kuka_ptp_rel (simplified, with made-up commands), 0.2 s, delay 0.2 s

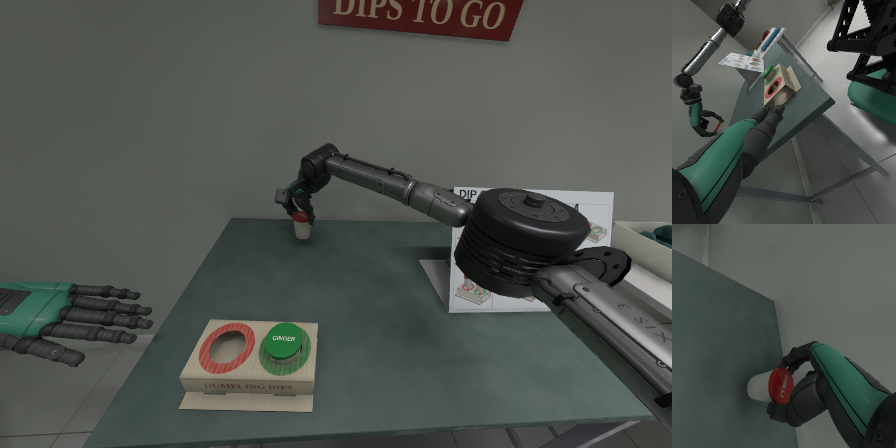R joints 111 13 -93 50 78 -52 -4, 777 -51 848, 20 -23 -95, 77 64 1, 48, tips 15 14 124, 23 77 125, 6 78 126, -10 40 62, -21 39 56. L joints 60 78 -43 97 126 -76 -88, 495 314 796, 15 -16 -98, 8 99 -15, 29, tips 55 -104 75, 27 -143 97, 5 -153 103, -17 -143 100, -40 -123 85. Torso joints 120. Base. Camera 229 -19 1170, 82 -20 -53, -19 -98 6

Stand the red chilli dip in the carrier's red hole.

R: PTP_REL {A1 2.32, A2 4.63, A3 -1.73, A4 11.82, A5 0.37, A6 -0.40, A7 3.69}
R: GRIP(32.7)
L: PTP_REL {A1 0.05, A2 0.06, A3 0.06, A4 0.00, A5 0.07, A6 -0.06, A7 -0.01}
L: GRIP(29.5)
